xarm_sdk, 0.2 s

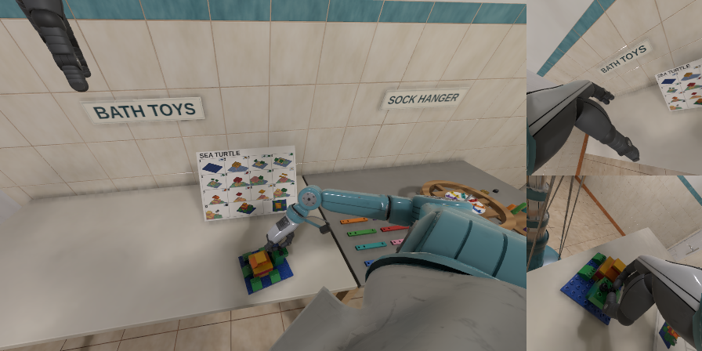R 325 -298 67, -1 0 -100, 31 95 0, 4, tips 18 33 106, 18 59 108, 7 45 63. L 471 -32 598, 0 0 -100, -100 0 0, 96, tips 15 12 123, 21 -106 124, 4 -106 125. Base. Camera 110 -54 635, 61 -50 -62, -63 -77 0
right.set_servo_cartesian([325.3, -297.5, 66.8, -179.8, -0.4, 161.9])
right.set_gripper_position(35)
right.move_thumb(18.3, 33.0, 106.1)
right.move_index(18.2, 58.8, 107.9)
right.move_middle(6.6, 45.2, 63.0)
left.set_servo_cartesian([471.5, -31.9, 598.4, -180.0, -0.1, -90.0])
left.set_gripper_position(850)
left.move_thumb(15.2, 12.0, 123.1)
left.move_index(21.2, -105.7, 124.2)
left.move_middle(4.1, -106.2, 125.3)
base.move(0.0, 0.0, 0.0)

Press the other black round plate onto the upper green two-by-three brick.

right.set_servo_cartesian([325.3, -297.5, 63.8, -179.8, -0.4, 161.9])
right.set_gripper_position(3)
right.move_thumb(18.1, 35.6, 104.5)
right.move_index(18.7, 53.8, 105.2)
right.move_middle(6.6, 45.3, 63.0)
left.set_servo_cartesian([472.0, -32.0, 598.3, -180.0, -0.1, -90.0])
